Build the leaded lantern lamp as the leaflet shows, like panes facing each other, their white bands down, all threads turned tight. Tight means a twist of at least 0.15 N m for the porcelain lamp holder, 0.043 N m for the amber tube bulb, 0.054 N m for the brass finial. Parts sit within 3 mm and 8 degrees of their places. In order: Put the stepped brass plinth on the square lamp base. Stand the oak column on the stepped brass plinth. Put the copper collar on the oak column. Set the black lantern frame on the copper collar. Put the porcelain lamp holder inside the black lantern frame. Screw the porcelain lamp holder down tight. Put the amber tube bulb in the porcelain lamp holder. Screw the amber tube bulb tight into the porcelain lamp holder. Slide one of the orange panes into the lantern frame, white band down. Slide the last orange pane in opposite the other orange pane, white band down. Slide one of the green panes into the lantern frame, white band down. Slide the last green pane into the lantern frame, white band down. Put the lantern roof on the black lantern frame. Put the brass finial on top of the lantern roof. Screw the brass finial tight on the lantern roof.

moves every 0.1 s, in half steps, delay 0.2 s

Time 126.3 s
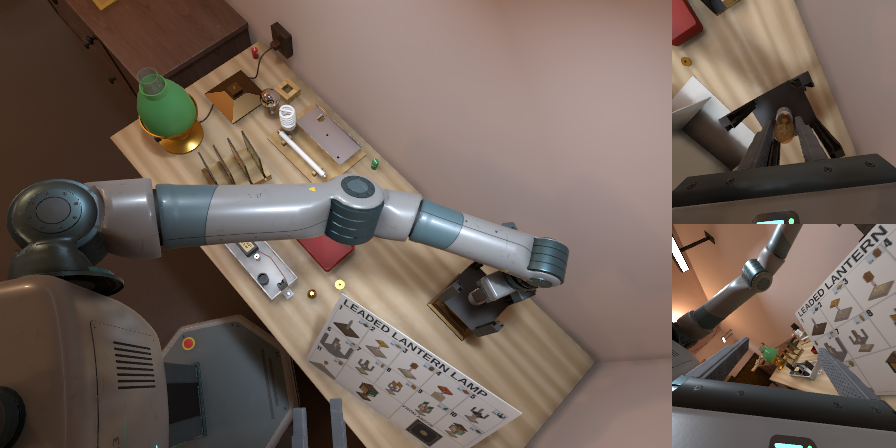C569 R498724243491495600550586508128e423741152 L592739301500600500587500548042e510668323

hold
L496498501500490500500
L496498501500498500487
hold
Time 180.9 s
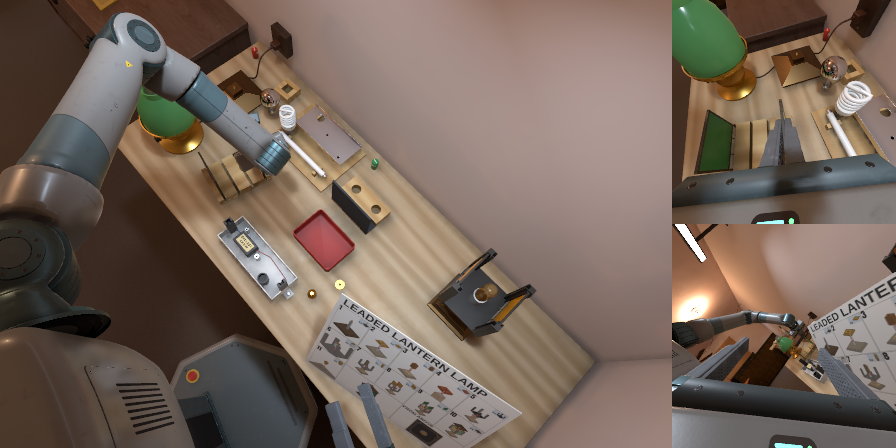C569 R511709249466496594547586521128e463727141 L445763409466576555585500553005e412649387

L515424488500512500500
L528432478500526500500
L543442468500536500500
L555448461500544500500
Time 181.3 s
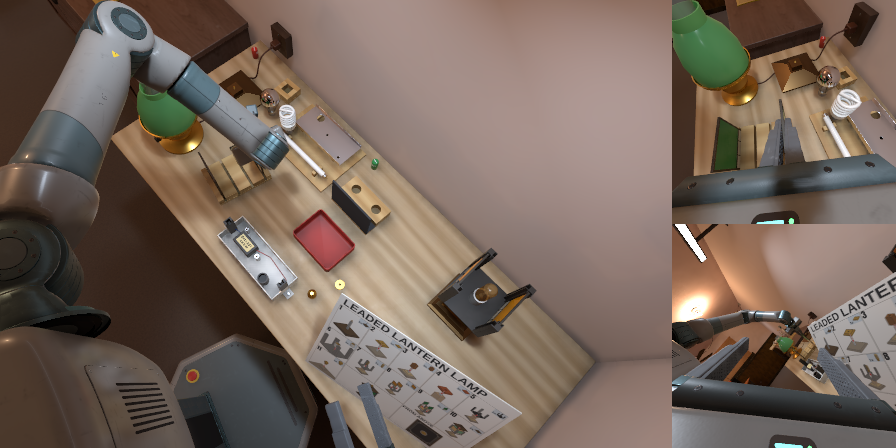C569 R511709249466496594547586521128e463726141 L446753408468577555586500551005e408644389

L563452457500546500500
L567454450502548501500
L571456447501548498500e521486501
L574458442501548498500
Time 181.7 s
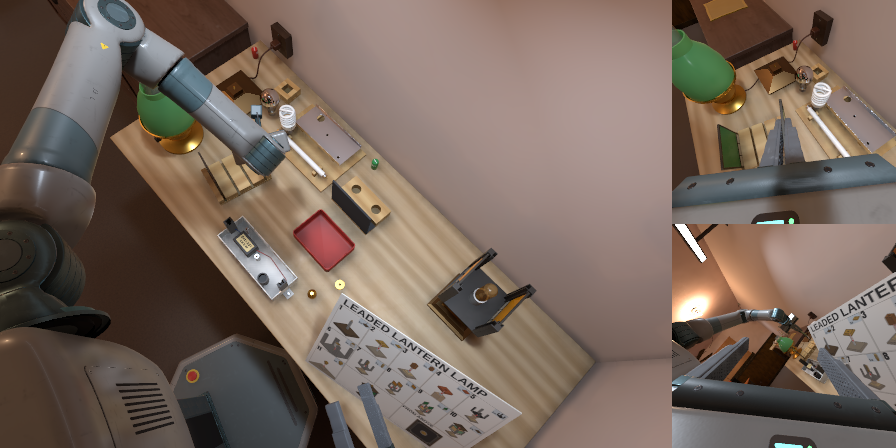C569 R511709249466496594547586521128e463727141 L455744403481577561596500529005e406640389

L577458442500548500500
L578460440500548500500
L579460438500548500500
L580462437500548500500e536488499
